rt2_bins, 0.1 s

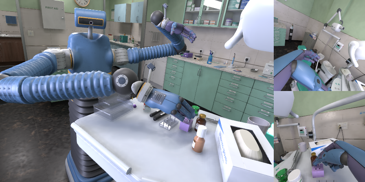R 935 -7 50, 20 78 -60, 97 -7 23, 0, tips 17 41 143, 15 53 142, 7 35 77, -10 36 57. L 582 317 282, 83 -37 -42, -36 -93 10, 116, tips 15 27 139, 23 -111 142, 6 -111 142, -11 -112 137. Camera 1226 -436 306, -75 55 -36, 56 82 8

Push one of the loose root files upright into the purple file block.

0 129 129 127 128 128 128 255 128 128 128 128 128 128 128 128 128 128 128 128 128 128 128 128 128 128 0 128 128 128 128 128 128 128 128 128 128 128 128
